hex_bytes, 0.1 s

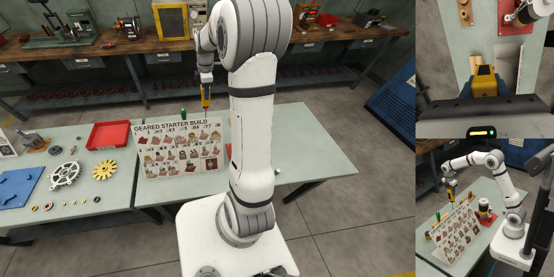R -9 459 613, 0 100 -1, 16 -1 -99, 42. Base. Head -15 53. Camera 782, 0 80 60, 100 0 0

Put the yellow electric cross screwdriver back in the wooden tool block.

78D76888B800800800B58800800800800800
